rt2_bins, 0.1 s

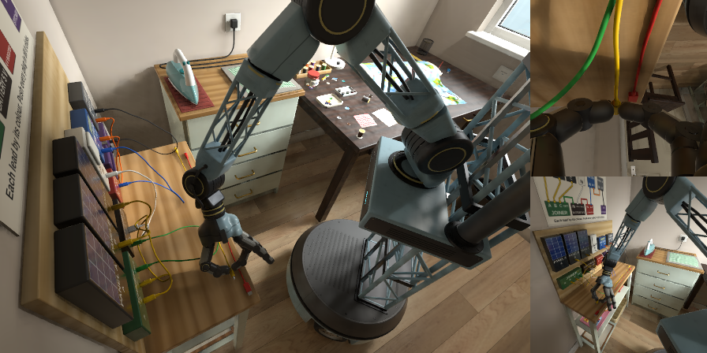R 462 445 782, -48 37 -80, -68 -73 7, 4, tips 0 -18 158, 30 108 170, 0 10 161, -30 108 170. Base. Camera 335 702 1519, 18 -64 -75, -92 -37 10

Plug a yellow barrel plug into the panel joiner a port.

0 127 128 130 128 128 128 255 128 128 128 128 126 129 128 128 128 128 126 129 128 128 128
